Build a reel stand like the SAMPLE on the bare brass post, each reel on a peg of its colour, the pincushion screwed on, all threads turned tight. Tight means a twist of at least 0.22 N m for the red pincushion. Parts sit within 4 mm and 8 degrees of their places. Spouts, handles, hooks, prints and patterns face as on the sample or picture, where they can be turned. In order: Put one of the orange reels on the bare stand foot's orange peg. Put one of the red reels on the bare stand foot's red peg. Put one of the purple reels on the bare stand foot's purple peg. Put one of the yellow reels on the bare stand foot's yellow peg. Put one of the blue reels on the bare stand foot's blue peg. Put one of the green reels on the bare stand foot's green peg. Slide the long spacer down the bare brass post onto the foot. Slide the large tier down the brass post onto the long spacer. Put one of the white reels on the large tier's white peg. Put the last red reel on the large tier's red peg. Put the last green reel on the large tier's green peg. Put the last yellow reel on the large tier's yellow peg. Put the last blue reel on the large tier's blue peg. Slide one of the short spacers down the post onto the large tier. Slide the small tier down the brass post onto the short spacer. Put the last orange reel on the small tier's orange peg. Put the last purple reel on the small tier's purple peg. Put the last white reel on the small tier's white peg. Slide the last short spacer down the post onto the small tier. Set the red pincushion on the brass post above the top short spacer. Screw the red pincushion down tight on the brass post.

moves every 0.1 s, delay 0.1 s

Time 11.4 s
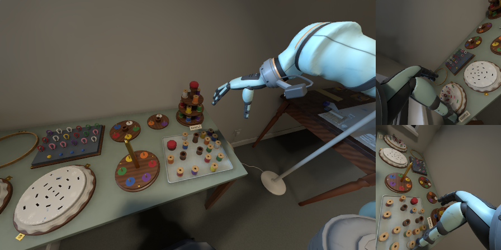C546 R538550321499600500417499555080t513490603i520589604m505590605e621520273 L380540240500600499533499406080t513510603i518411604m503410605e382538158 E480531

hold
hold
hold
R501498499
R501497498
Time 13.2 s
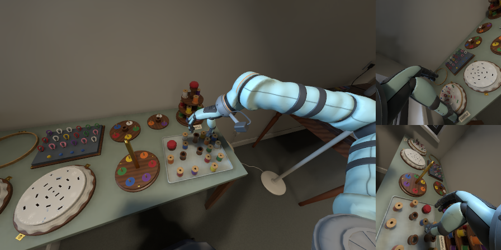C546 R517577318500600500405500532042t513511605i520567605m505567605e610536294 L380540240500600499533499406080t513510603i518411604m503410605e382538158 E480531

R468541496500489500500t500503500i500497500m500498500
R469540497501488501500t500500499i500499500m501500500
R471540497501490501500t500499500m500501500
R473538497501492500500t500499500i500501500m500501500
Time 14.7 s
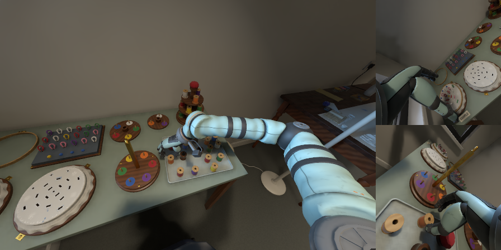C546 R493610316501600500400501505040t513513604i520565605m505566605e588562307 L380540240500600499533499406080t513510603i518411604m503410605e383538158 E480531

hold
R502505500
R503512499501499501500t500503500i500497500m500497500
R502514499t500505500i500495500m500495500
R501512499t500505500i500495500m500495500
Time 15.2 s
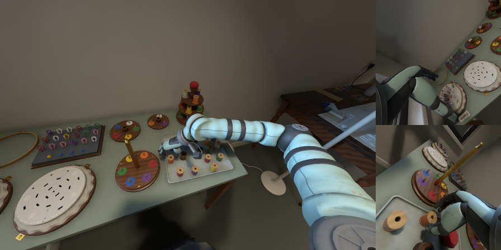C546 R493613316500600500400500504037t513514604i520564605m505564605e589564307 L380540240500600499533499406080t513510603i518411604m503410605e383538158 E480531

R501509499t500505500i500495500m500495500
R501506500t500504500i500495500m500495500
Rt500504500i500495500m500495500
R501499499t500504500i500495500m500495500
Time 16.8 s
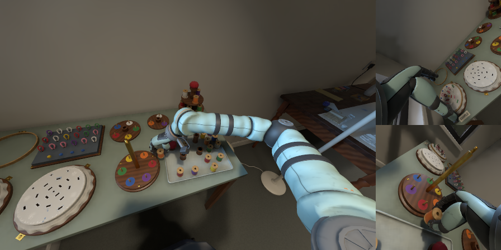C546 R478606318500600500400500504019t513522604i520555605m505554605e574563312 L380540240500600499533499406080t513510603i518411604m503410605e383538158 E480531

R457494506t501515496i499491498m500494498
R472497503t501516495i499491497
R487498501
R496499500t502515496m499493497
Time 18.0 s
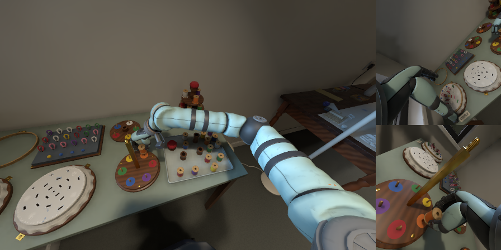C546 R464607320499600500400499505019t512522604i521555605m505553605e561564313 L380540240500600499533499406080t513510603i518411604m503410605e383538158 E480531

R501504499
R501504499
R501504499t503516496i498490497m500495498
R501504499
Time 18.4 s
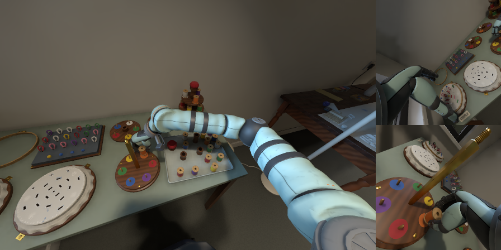C546 R464610320500600500400500505019t512522604i521555605m505553605e560566313 L380540240500600499533499406080t513510603i518411604m503410605e383538158 E480531

R501504499
R501504500
R501504500t501510498i499494498m500497499
R501504499t500502500i500499500m500499500
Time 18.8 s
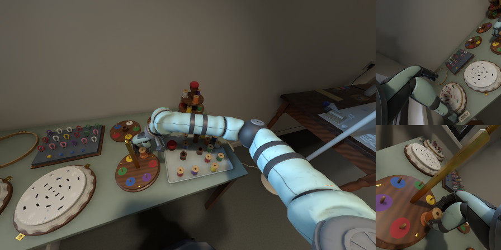C546 R464612320500600500400500505019t513522605i520555605m505553605e560567312 L380540240500600499533499406080t513510603i518411604m503410605e383538158 E480531

R501503499t500499500i500501500m500501500
Rt500499500i500502500m500502500
Rt500499500i500502500m500502500
Rt500498500i500503500m500503500
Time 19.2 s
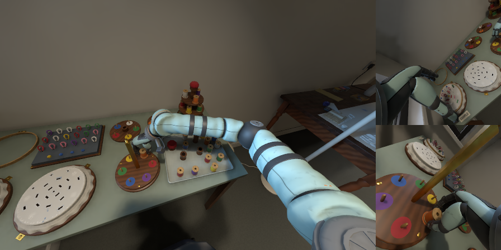C546 R464613320500600500400500505023t513520605i521557605m505555605e560568312 L380540240500600499533499406080t513510603i518411604m503410605e383538158 E480531

Rt500493500i500507500m500508500
Ri500508500m500509500
hold
Ri499503500
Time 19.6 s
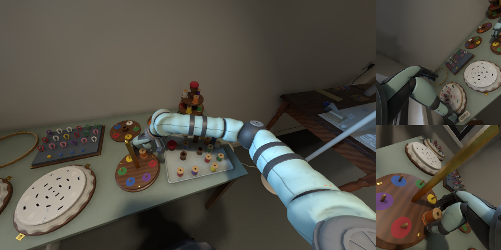C546 R464613320500600500400500505038t512514605i521565606m505564605e560568312 L380540240500600499533499406080t513510603i518411604m503410605e383538158 E480531

hold
R502497500500499500500
R502493500500497500500
R502487499500494500500
R504480498500489500500
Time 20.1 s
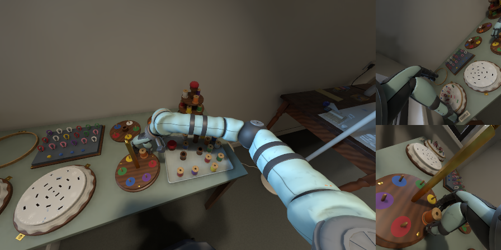C546 R464612320500600500400500502039t512513605i520566605m505565605e560566312 L380540240500600499533499406080t513510603i518411604m503410605e383538158 E480531

R514478495500486500500
R529480490500485500500
R541486485500484500500
R546493482499484500500
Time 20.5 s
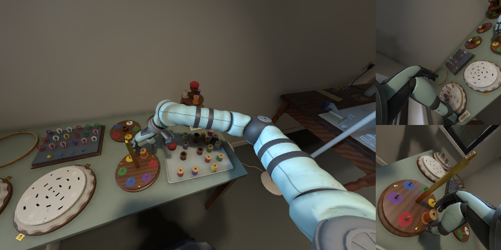C546 R471604318500600501401500484039t512513605i520566605m505565605e566563313 L380541240500600499533499406080t513510603i518411604m503410605e383538158 E480531

R547499479499484500500
R546504478499484500500
R544510478500484499500
R541514477500485499500
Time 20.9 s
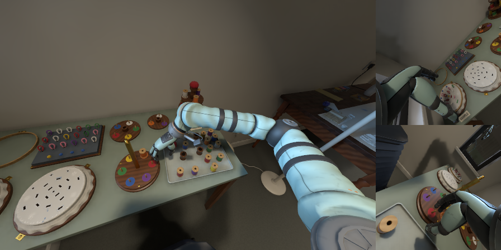C546 R492604309499600501409499458039t512513605i520566605m505565605e587563308 L380540240500600500533499406080t513510603i518411604m503410605e383538158 E480531

R532513481499488499500
R519509489499492499500
R509505495499496499500
R503501497499498500500
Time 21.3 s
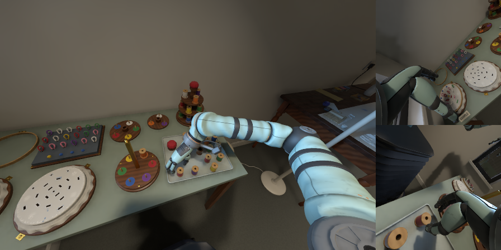C545 R503609303499600501417500445039t512513605i520566605m505565605e593564305 L380540240500600500533499406080t513510603i518411604m503410605e382538158 E480531

hold
R501499499
hold
hold
R501505500
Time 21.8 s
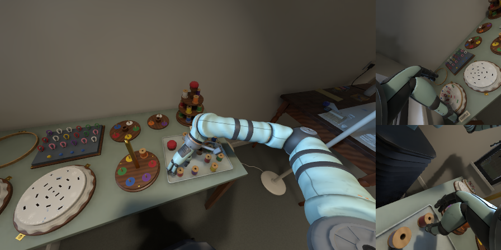C546 R504610302499600500418499443039t512513605i520566605m505565605e593564304 L380540240500600499533499406080t513510603i518411604m503410605e383538158 E480531

R501512500501500499500t500504500i500497500m501497500
R501513500t500506500i500495500m501495500
R501512499t500506500i500495500
R501509499t500506500i500495500m500495500
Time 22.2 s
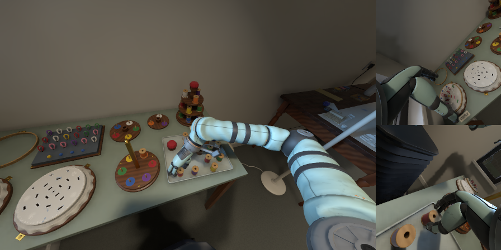C546 R504616302500600500418500443030t513518605i520561605m506561605e593567304 L380540240500600499533499406080t513510603i518411604m503410605e383538158 E480531

R501506499t500505500i500494500m500495500
Rt500505500i500494500m500495500
Rt500503500i500494500m500495500
R501499500t500504498i500498499m500499499
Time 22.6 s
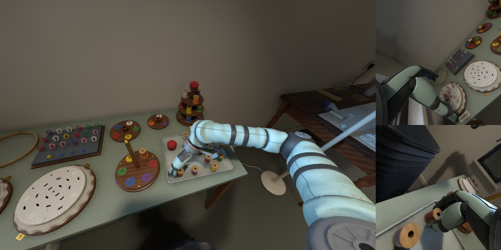C545 R504618302500600500418500443022t512521605i520556606m506556606e593569303 L380540240500600499533499406080t513510603i518411604m503410605e383538158 E480531

Rt501511496i499496498m499497498
Rt502518495i499494498m499495498
Ri499492498m500494498
Rt502515496m500494498
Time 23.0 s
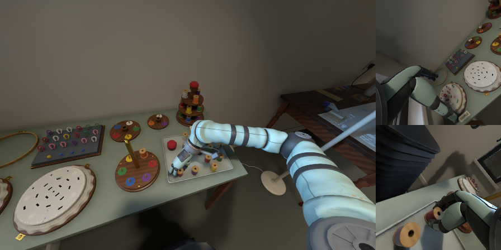C546 R504618302500600500418500443019t512524604i520557605m505556605e593569303 L380540240500600499533499406080t513510603i518411604m503410605e383538158 E480531

R500495499500497500500i499490498
R497489500500494500500
R487481503500489500500i498490497
R476474506500484500500
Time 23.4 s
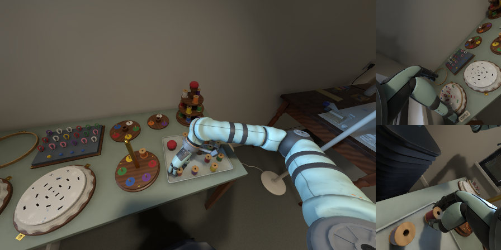C546 R501613303500600500424500435019t512524604i520557606m505556605e588567306 L380540240500600499533499406080t513510603i518411604m503410605e382538158 E480531

R465476509500482500500
R457482512500481500500
R454489512500482500500
R457494511501483500500
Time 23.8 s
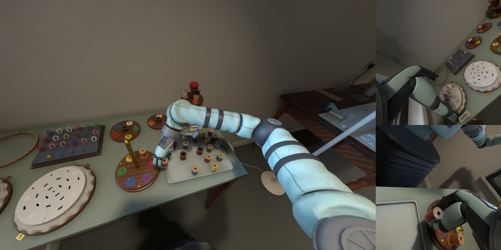C546 R486606307501600500442500418019t512524604i520557605m505556605e571564312 L380540240500600499533499406080t513510603i518411604m503410605e383538158 E480531

R471497507501487501500
R487498503501492501500
R497499501
hold
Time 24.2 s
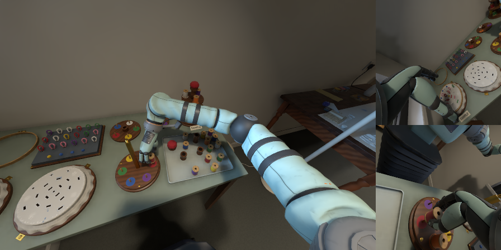C546 R475605310501600500457500410019t512524604i520557605m505556605e552563313 L380540240500600500533499406080t513510603i518411604m503410605e383538158 E480531

hold
hold
R501499499
R502501500
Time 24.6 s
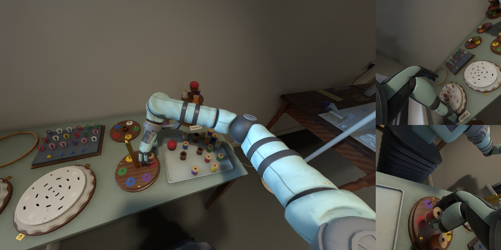C546 R475606310500600500457501410019t512524604i520557605m505556605e552563313 L380540240500600499533499406080t513510603i518411604m503410605e383538158 E480531

R502502501
R502503501
R502504500
R501505499
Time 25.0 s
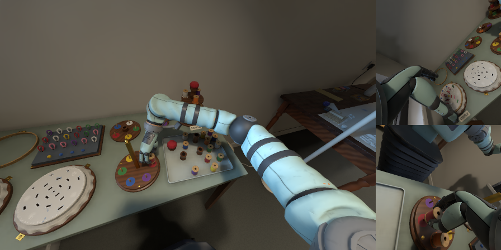C546 R475607311500600501457501410019t512524604i520557605m505556605e552563313 L380540240500600499533499406080t513510603i518411604m503410605e383538158 E480531

R501504499
R501504499
R501504499
R501504500
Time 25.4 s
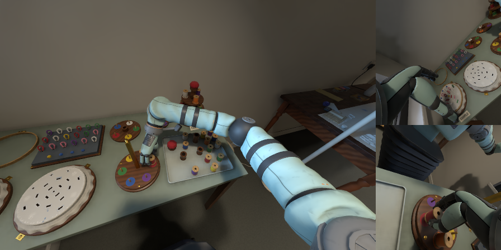C546 R475610310500600500457501410019t512524604i520557605m505556605e552565312 L380540240500600499533499406080t513510603i518411604m503410605e383538158 E480531

R501504500
R501504499499499500500t502512497i499492498
R501504499t501505499i500497499m500498499
R501504499t500499500i500501500m500501500
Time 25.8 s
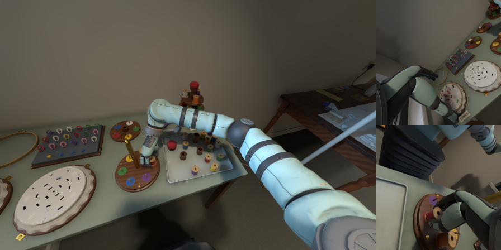C546 R475613310500600500458500409020t513523604i520557605m505556605e551567312 L380540240500600499533499406080t513510603i518411604m503410605e383538158 E480531

R502502499
Rt500499500i500502500m500502500
R501499500t500498500i500502500m500502500
Rt500495500i500504500m500505500
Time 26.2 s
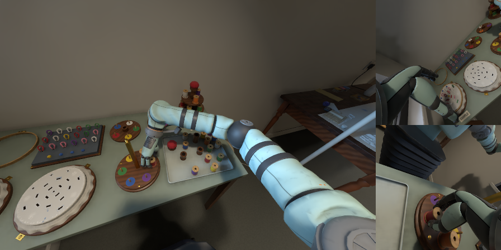C546 R475614310500600500458500409024t512522604i520559605m505558605e552567312 L380540240500600499533499406080t513510603i518411604m503410605e383538158 E480531

Rt500492500i500506500m500508500
Rm500506500
hold
hold
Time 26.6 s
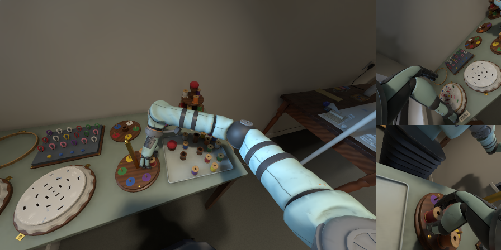C546 R475614311500600500458500409037t512515604i520565606m505565605e551568312 L380540240500600499533499406080t513510603i518411604m503410605e383538158 E480531

R502494498500501501500
R505488497500502501500
R515480493500504500500
R528475490500506500500
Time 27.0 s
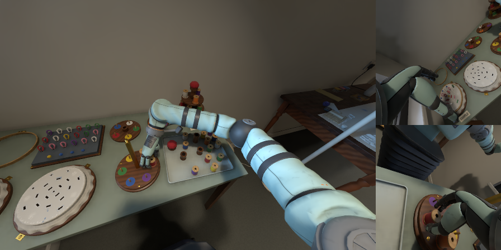C546 R477610310500600500455500410038t512514604i520565606m505565605e553567312 L380540240500600499533499406080t513510603i518411604m503410605e383538158 E480531

R541478490500507500500t501499500
R551485492500508500500
R555496494499509500500
R555504495499509499500
